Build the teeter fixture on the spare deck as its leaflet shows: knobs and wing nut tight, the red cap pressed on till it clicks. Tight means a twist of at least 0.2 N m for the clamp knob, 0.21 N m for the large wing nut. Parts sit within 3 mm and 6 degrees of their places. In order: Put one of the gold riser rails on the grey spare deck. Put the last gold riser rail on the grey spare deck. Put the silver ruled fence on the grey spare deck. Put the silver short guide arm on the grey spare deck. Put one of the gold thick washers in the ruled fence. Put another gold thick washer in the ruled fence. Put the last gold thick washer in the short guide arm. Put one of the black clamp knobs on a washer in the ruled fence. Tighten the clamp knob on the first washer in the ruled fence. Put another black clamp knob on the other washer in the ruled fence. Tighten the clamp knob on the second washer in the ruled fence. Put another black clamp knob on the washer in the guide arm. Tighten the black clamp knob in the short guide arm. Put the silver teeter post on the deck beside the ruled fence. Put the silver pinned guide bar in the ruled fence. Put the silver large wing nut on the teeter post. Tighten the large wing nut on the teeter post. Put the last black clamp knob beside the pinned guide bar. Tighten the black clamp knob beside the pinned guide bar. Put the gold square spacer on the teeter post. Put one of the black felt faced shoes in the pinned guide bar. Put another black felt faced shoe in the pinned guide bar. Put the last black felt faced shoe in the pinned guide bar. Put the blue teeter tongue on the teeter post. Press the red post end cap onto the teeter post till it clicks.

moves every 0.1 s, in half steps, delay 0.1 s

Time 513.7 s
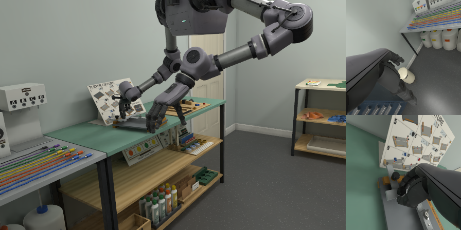C515 R415617687500600500464500593027t514525624i522567625m505569625r488542558l472540552e498535674 L493566464500600500591500541096t515512623i526395624m505394625r484394622l460398603e594493472

Rt501500500i500501500r500499506l500499504
Rr500500504l500499504
Rl500499503
Rt500503500i500497500m500496500r500500502l500499502
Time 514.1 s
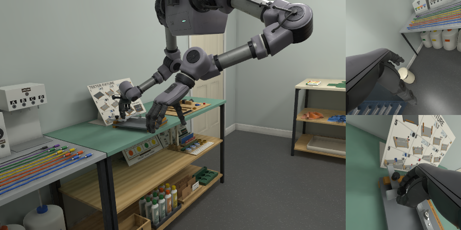C515 R415617687500600500464500593028t515525624i522568625m505569625r489540565l473538558e498535674 L493566464500600500591500541096t515512623i526395624m505394625r484394622l460398603e594493472

R497500501t500504500i500496500m500495500r500500501
Rt500504500m500495500
Rt500501500i500496500m500494500
Rt501499500i500496500m500494500
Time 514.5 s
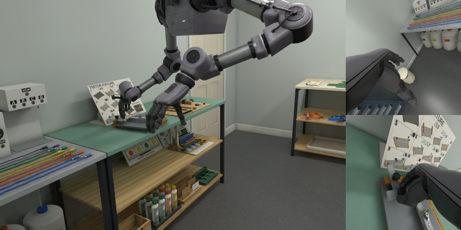C515 R414617687500600500464500593021t514528624i522564625m505564626r489540566l473538559e498535674 L493566464500600500591500541096t515512623i526395624m505394625r484394622l460398603e594493472

Ri500496500m500499500
R500500500500502500500t501507498i500498499m500497498
R501502498500504500500t501520495i500494498m500492496r500500497l500500498
R501502498500510500500t502528491i499488496m500487494
R500500500500520500500t502521494i499490497m500489495r500500497l500500497
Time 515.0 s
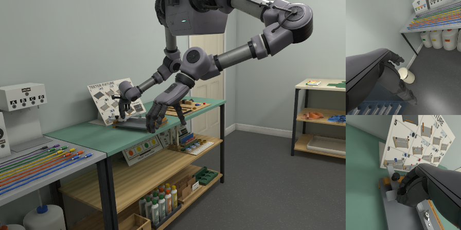C515 R414617687500600500465500594018t515529624i522562625m505562625r489540566l473538559e498535674 L493566464500600500591500541096t515512623i526395624m505394625r484394622l460398603e594493472

R500500500500528500500i499489497m500488495r500500497
R500500500500530500500r500500497l500500498
R500500500500532500500t504523492i499489496m500486494l500500498
R502500501500532500500t506527490i499488495m500484493r500500497l500500498
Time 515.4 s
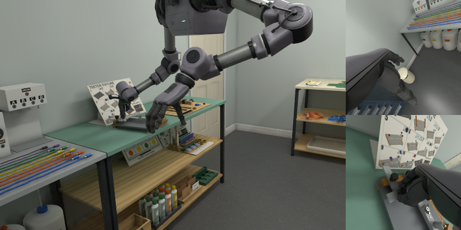C515 R414617687499600500482500598017t513530624i522561625m505562626r489540561l473538556e494536671 L493566464500600500591500541096t515512623i526395624m505394625r484394622l460398603e594493472

R502500501501532498500t507530488i499487495m500483492l500501498
R502500501499532497500r500501497l500501498
R503500499500530500500t508529488l500501498
R503500499500530500500t509529488r500501498l500501498
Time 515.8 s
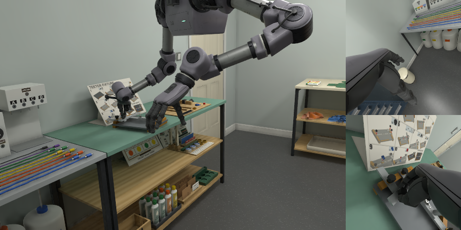C515 R414617687500600500506500600016t511530624i522560625m505562626r488541558l473538553e489538668 L493566464500600500591500541096t515512623i526395624m505394625r484394622l460398603e594493472

R503500499501528498500
R502500501501520498500
R504500502500514500500t511529489i499487495r500502499l500501499
R504500500498512499500
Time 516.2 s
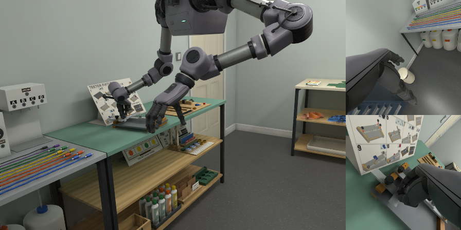C515 R414617687500600500524500597016t511531624i522561625m505562626r488541556l472539552e484538666 L493566464500600500591500541096t515512623i526395624m505394625r484394622l460398603e594493472

R503500499500510500500
R503500499500510500500
R503500499500512500500
R502500501498512499500
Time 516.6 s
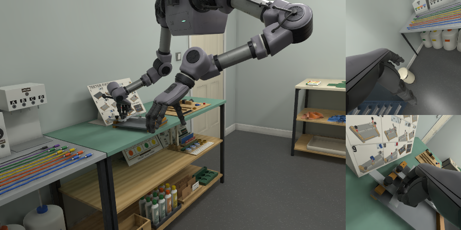C515 R414617687499600500531500595016t513530624i522561625m505562626r488543556l472540551e483538666 L493566464500600500591500541096t515512623i526395624m505394625r484394622l460398603e594493472

R503500499498512499500
R503500499500512500500
R503500499501512498500t510530488
R503500499501512498500
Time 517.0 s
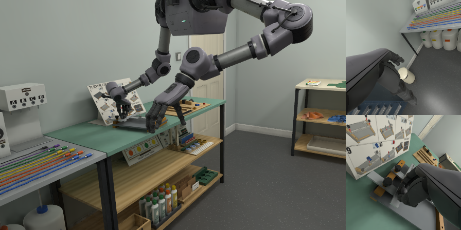C515 R414617687499600500538500592016t513530624i522560625m505562626r488543556l472540551e481538665 L493566464500600500591500541096t515512623i526395624m505394625r484394622l460398603e594493472

R500500500500496500500
hold
hold
hold
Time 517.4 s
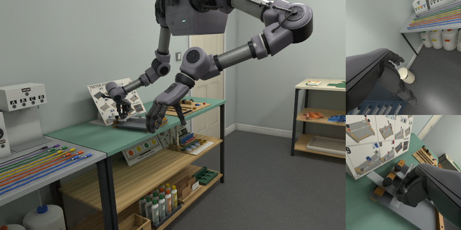C515 R414617687500600500538500593016t514530624i522560625m505562626r488543556l472540551e481538665 L493566464500600500591500541096t515512623i526395624m505394625r484394622l460398603e594493472

hold
Rt505517495i499493498m500490496
Rt500502500i500499500m500499500
Rt500499500i500501500m500501500
hold
Rt501500500i500501500m500500499
Rt501500500i500501500m500500499
Rt501496500i500504500m500504500
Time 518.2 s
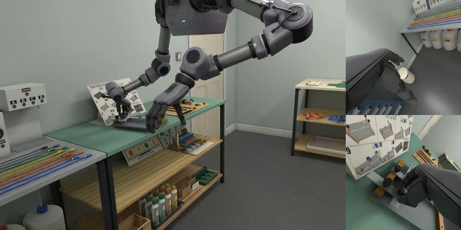C515 R414617687500600500538500592021t514527625i522562625m505565626r488543556l472540551e481538665 L493566464500600500591500541096t515512623i526395624m505394625r484394622l460398603e594493472

Ri501507500m500505500r500498504l500498504
Ri501507500r500497506l500499504
Rt501500500i500503500m500501500r500498507l500499505
Rr500499506l500499505
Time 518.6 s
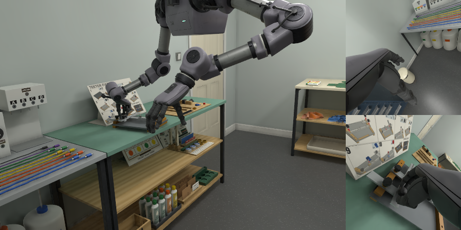C515 R414617687500600500538500592030t515524624i522569625m505569626r488541560l473539554e480538665 L493566464500600500591500541096t515512623i526395624m505394625r484394622l460398603e594493472

Rt500501500r500500504
Rr500499503l500499503
hold
hold
R508468506t500499500m500501500
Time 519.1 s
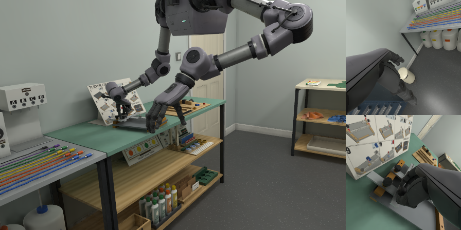C515 R414617687500600500538500592029t515525624i522569625m505569626r489540566l473538559e480538665 L493566464500600500591500541096t515512623i526395624m505394625r484394622l460398603e594493472

R520438513500496500500
R548446534500488500500
R574470550500480500500
R590488559498476499500
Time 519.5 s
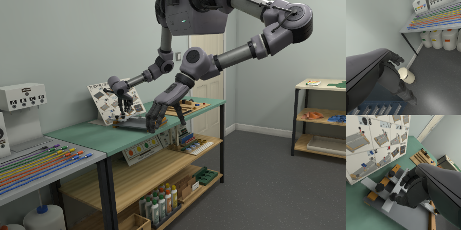C515 R418608691499600500535500594030t515524625i522569625m505570626r489540566l473538559e488534676 L493566463500600500591500541096t515512623i526395624m505394625r484394622l460398603e594493472

R586496557498478499500
R578498552498480499500
R568500545500482500500
R558500538500486500500
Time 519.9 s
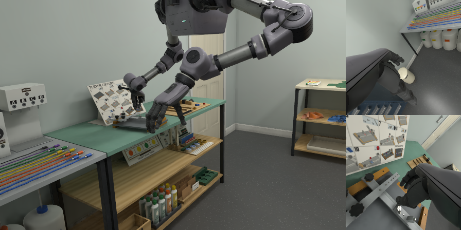C515 R437606703500600500519500598030t515524625i522569625m505570626r489540566l473538559e503519694 L493566464500600500591500541096t515512623i526395624m505394625r484394622l460398603e594493472

R541500527500490500500
R520498515500494500500
R508500506
hold
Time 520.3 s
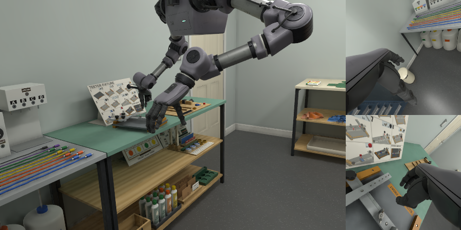C515 R446606709499600500511500599030t515524625i522569625m505570626r489540566l473538559e509511700 L493566464500600500591500541096t515512623i526395624m505394625r484394622l460398603e594493472

hold
B500499499
B497495492
B491488479
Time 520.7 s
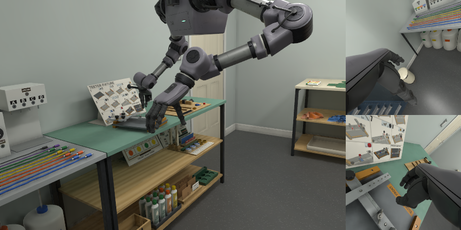C515 R446606709499600500511500599030t515524625i522569625m505570626r489540566l473538559e509510700 L493566464500600500591500541096t515512623i526395624m505394625r484394622l460398603e594493472

B485479465
B479471451
B474465440
B471461433
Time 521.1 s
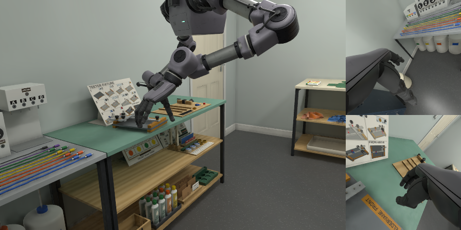C515 R464606730499600500522500597030t515524625i522569625m505570626r489540566l473538559e522511711 L481566480500600500595500530096t515512623i526395624m505394625r484394622l460398603e585493476

B469458428
B468458426
B469460430
B471462434
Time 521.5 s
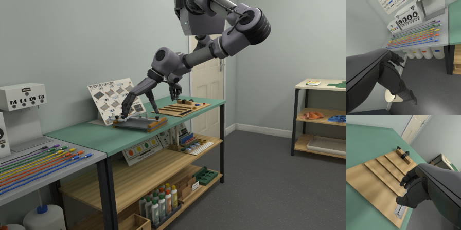C515 R502606761499600500543500590030t515524625i522569625m505570626r489540566l473538559e554510730 L466566514500600500600500509096t515512623i526395624m505394625r484394622l460398603e566493487

B475467444
B480473454
B487481467
B493490482
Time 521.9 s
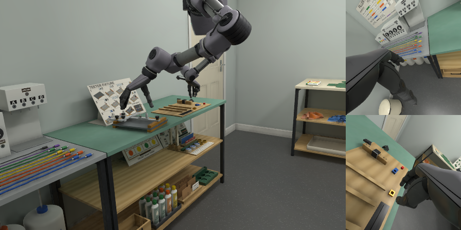C515 R535606779499600500557500582030t515524625i522569625m505570626r489540566l473538559e584510741 L460567541500600500600500493096t515512623i526395624m505394625r484394622l460398603e553493499

hold
hold
R498500499
hold
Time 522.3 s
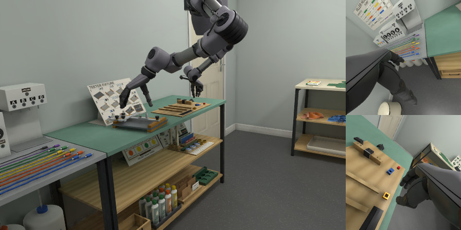C515 R538606780499600500558500581030t515524625i522569625m505570626r489540566l473538559e589510742 L459566543500600500600500491096t515512623i526395624m505394625r484394622l460398603e551493501

hold
R496532505
R493564510
R490578509
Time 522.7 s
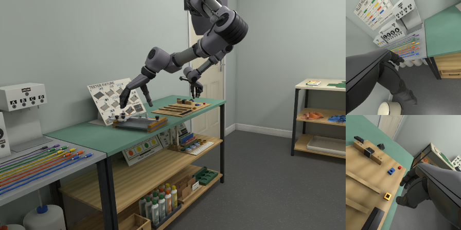C515 R538610781500600500558500581030t515524625i522569625m505570626r489540566l473538559e588513740 L459566544500600500600500491096t515512623i526395624m505394625r484394622l460398603e551493501

R492572509
R495564507
R497554501
R499540502
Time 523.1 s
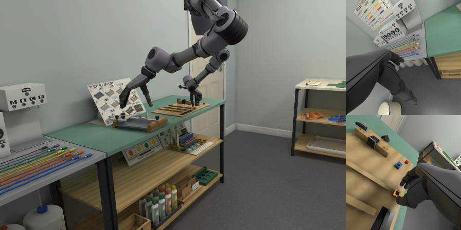C515 R536625783500600500558500581030t515524625i522569625m505570626r489540566l473538559e579526730 L459566544500600500600500491096t515512623i526395624m505394625r484394622l460398603e551493501

R500528500
R500514500
hold
R500500500500502500500
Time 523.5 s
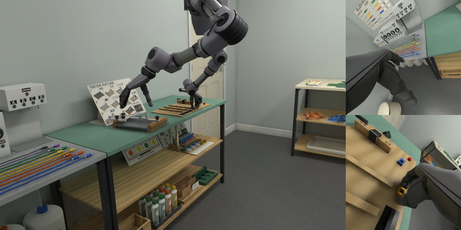C515 R536630783500600500558500581030t515524624i522569625m505570626r489540566l473538559e575530727 L459566544500600500600500491096t515512623i526395624m505394625r484394622l460398603e551493501

Rt500501500
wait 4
R498500499
hold
hold
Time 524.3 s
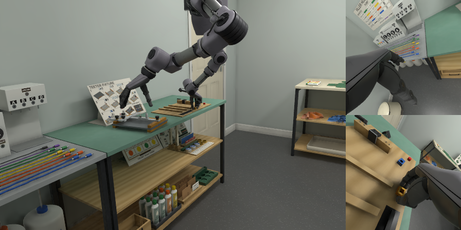C515 R536630783500600500559500581029t515525624i522569625m505570626r489540566l473538559e575530727 L459566544500600500600500491096t515512623i526395624m505394625r484394622l460398603e551493501

hold
Rt500504500i500498500m500496500
Rt500507500i499494500m500492500
Rt500505500i499491500m500489500
Rt500505500i500496500m500494500
Rt500501499i500501500m500498499
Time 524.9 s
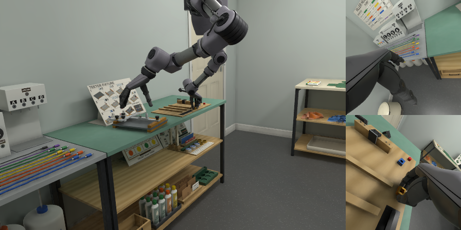C515 R536630783500600500559500581020t515529625i522564625m505563626r489540566l473538559e575530727 L459566544500600500600500491096t515512623i526395624m505394625r484394622l460398603e551493501

Rt501510497i500499499m500497498r500501499
Rt502517495i500494498m500493496r500500497l500500498
Rt502521493i499490497m500490495
R497480497500496500500t502519494r500500497l500500497
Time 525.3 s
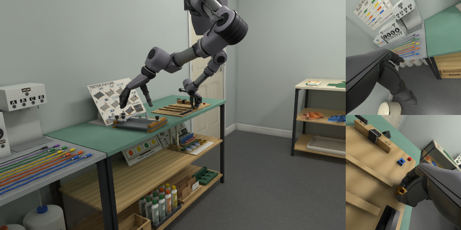C515 R536630783500600500559500581018t515530624i522564625m505563626r489540565l473538559e575530727 L459566544500600500600500491096t515512623i526395624m505394625r484394622l460398603e551493501

R491446492500490500500m500490496r500500497
R482422481500478500500l500500498
R468414464500464500500r500500497l500500498
R457420453500454500500
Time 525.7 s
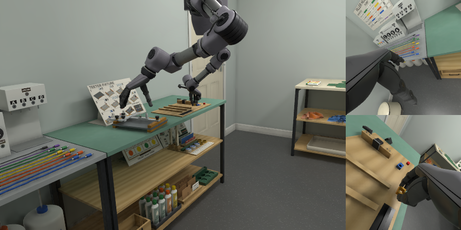C515 R534620781500600500551500586017t515531624i522563625m505562625r489540561l473538556e582525730 L459566544500600500600500491096t515512623i526395624m505394625r484394622l460398603e551493501

R451422448500448500500r500501497l500501498
R446440444500442500500
R440468437498436499500r500501498l500501498
R436490431497432501500
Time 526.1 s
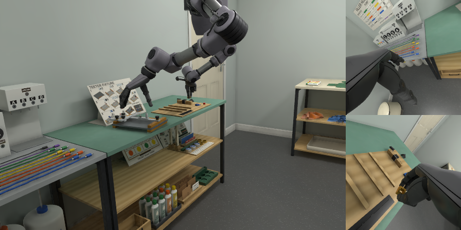C515 R524604770500600501517499599017t515531624i522563625m505562625r488541558l473538554e591517732 L459566544500600500600500491096t515512623i526395624m505394625r484394622l460398603e551493501

R436498433499432502500
R436500433499430502500t501519494r500501499l500501499
R436502433499432502500
R436500433499432502500
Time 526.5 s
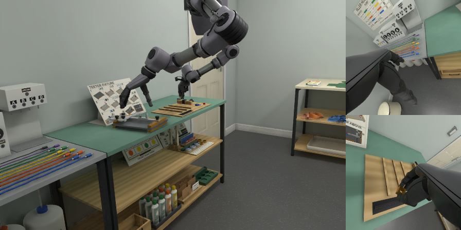C515 R510603755500600500466500594017t515531624i522563625m505562625r488541557l473539552e593522722 L459566543500600500600500491096t515512623i526395624m505394625r484394622l460398603e551493501

R438500432497432501500
R437500433497432501500
R436500433499432502500
R436500433499432502500
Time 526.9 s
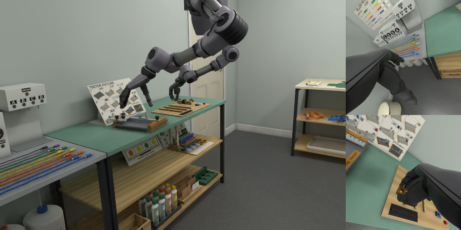C515 R497603741501600500425501566017t514531624i522563625m505562625r488542556l472540552e591527714 L459566544500600500600500491096t515512623i526395624m505394625r484394622l460398603e551493501

R434500432497430501500
R434500432497430501500
R436500433497432501500
R435498430497430501500
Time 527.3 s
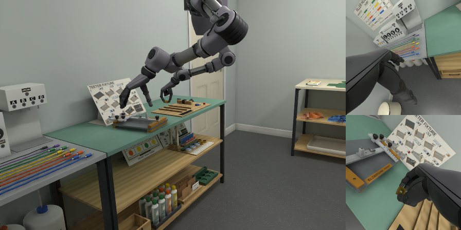C515 R483603727501600500402501521017t514531624i522563625m505562625r488542556l472540552e584533708 L459566544500600500600500491096t515512623i526395624m505394625r484394622l460398603e551493501

R434498432498430499500
R436498433498430499500
R434500432497430501500
R435500430497430501500
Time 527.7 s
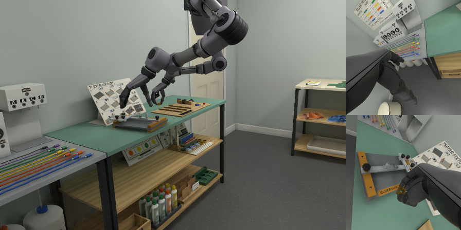C515 R470603712501600501405501470017t514531624i522563625m505562625r488542556l472540552e569540705 L459566544500600500600500491096t515512623i526395624m505394625r484394622l460398603e551493501

R436498433498432499500
R440498437498436499500
R446498444498444499500
R454500451498452499500
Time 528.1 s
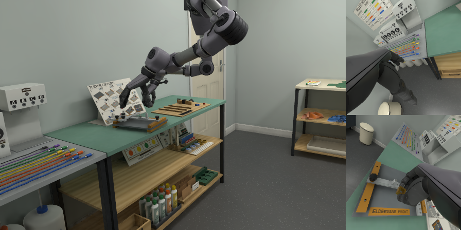C515 R456603698500600501431501428017t514531624i522563625m505562625r488542556l472540552e549545700 L459566544500600500600500491096t515512623i526395624m505394625r484394622l460398603e551493502

R463498460498462499500
R476498474500474500500
R490500489
hold
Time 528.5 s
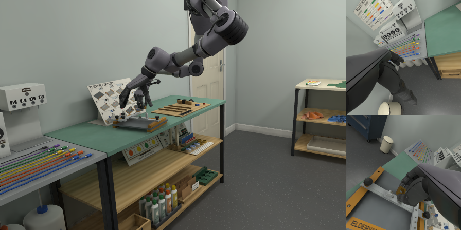C515 R448603689500600500454500411017t514531624i522563625m505562625r488542556l472540552e534545694 L459566544500600500600500491096t515512623i526395624m505394625r484394622l460398603e551493501

hold
hold
R515516496496496498500
R528530490496492498500t503519494r500501500l500501499
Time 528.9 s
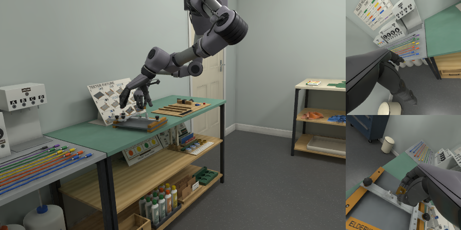C515 R448603689500600500455500410017t514531624i522563625m505562625r488542556l472540552e533545694 L459566544500600500600500491096t515512623i526395624m505394625r484394622l460398603e551493501

R523532493498494499500
R509526495
R501514498
hold
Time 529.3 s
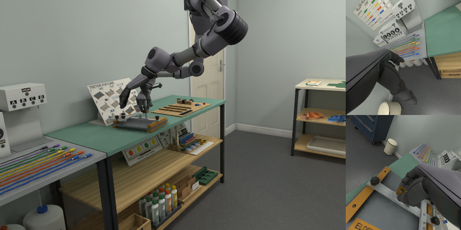C515 R452609688501600499459499409017t515531624i522563625m505562625r488543556l472541551e535545694 L459566544500600500600500491096t515512623i526395624m505394625r484394622l460398603e551493501

R500500500
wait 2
R499502502500496500500
R499504502
R499506502
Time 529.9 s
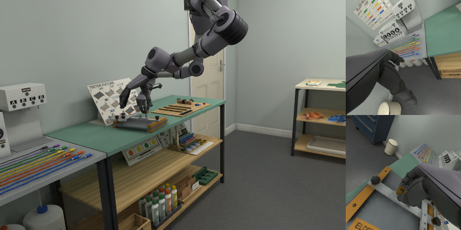C515 R452610688501600499460499408017t515531624i522563625m505562625r488543556l472541551e534545694 L459566544500600500600500491096t515512623i526395624m505394625r484394622l460398603e551493501

R500510500498498499500
R500512500
R499510502500500500500
R500510500
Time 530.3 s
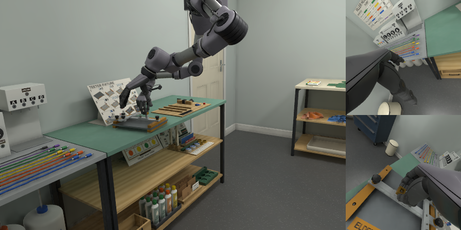C515 R452612688502600498461499408017t515531624i522563625m505562625r488543556l472541551e533545695 L459566544500600500600500491096t515512623i526395624m505394625r484394622l460398603e551493501

R500512500
R500512500
R500510500
R500510500
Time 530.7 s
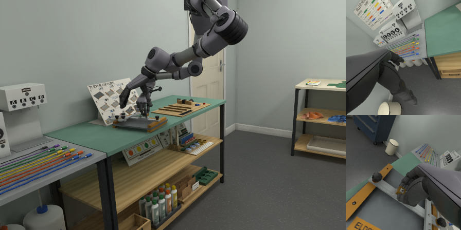C515 R452615688502600498461499408017t515531624i522563625m505562625r488543556l472541551e533545694 L459566544500600500600500491096t515512623i526395624m505394625r484394622l460398603e551493501

R500510500
R500512500
R500512500500502500500
R500510500
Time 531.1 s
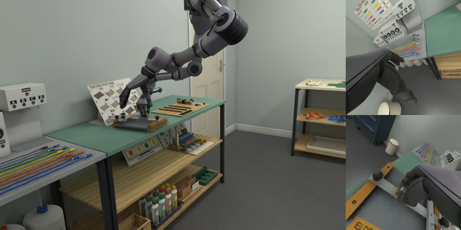C515 R452617688502600498461499408017t515531624i522563625m505562625r488543556l472541551e532545695 L459566544500600500600500491096t515512623i526395624m505394625r484394622l460398603e551493501

R500508500
hold
R500500500
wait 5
R498500499t501512496i500494498m500494498
Rt500503500i500498500m500498500
Rt500499500i500501500m500501500
hold
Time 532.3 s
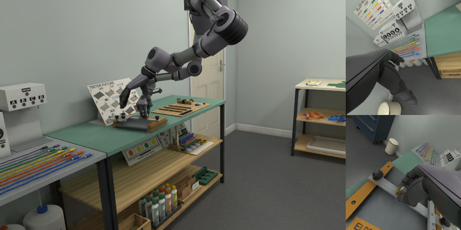C515 R452618688502600498460499408019t515529625i522564625m505563626r488543556l472541551e532545694 L459566544500600500600500491096t515512623i526395624m505394625r484394622l460398603e551493501

Ri500501500m500501500
Rt500500499i500501500m500501500
Rt500497500i500504500m500504500
Rt500496500m500504500
hold
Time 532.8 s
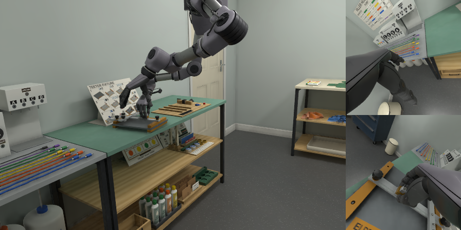C515 R452618688501600498460499408022t515528624i522566625m505565626r488543556l472541551e532545694 L459566544500600500600500491096t515512623i526395624m505394625r484394622l460398603e551493501

Rm500502500r500498504l500498504
R501496498r500499505l501497505
R501480498r500499505l501498506
R502464501r500499505l500499505
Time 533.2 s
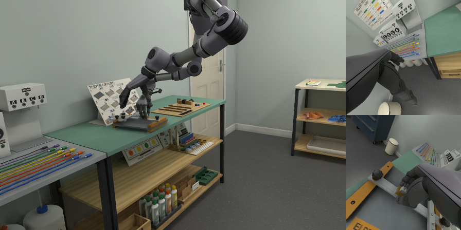C515 R452617688501600498460499408028t515525624i522568625m505568626r488542559l473539554e532545694 L459566544500600500600500491096t515512623i526395624m505394625r484394622l460398603e551493501

R499450502r500499505
R500450500r500499504l500500502
R500470500l500500501
hold
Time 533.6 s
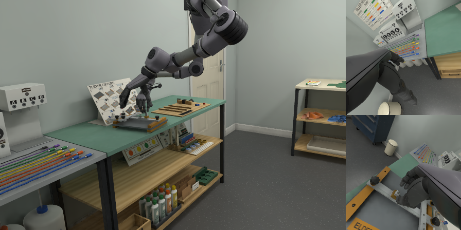C515 R452608688501600498460499408029t515525624i522568625m505569626r489541565l473538559e534545694 L459566544500600500600500491096t515512623i526395624m505394625r484394622l460398603e551493501

R500500500
hold
Ri500501500
Rt500494501i501508502m500495497
Rt500482502i502520503m500482483
Rt500471500i503527501m500475463
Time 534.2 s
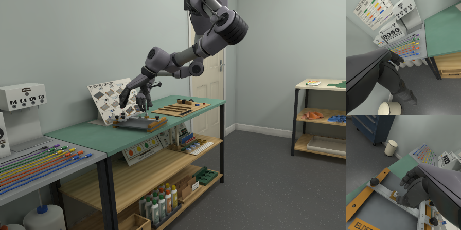C515 R452607688501600498460499408030t515524624i523570626m505568625r489540566l473538559e535545694 L459566544500600500600500491096t515512623i526395624m505394625r484394622l460398603e551493501

Rt500470498i502525498m500480459
Rt500479497i502518497m500494470
Rm500499486
Rm500499494
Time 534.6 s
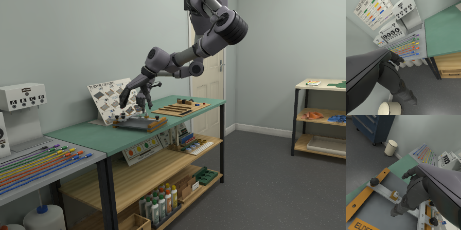C515 R452607688501600498460499408065t515491624i525601626m505543582r489540566l473538559e535545694 L459566544500600500600500491096t515512623i526395624m505394625r484394622l460398603e551493501

Rm500500496
R504498511t500502501i500498501
R516496544500500496500t500505501i499494500m500501498
R527496577500500491500t500508501i499491500
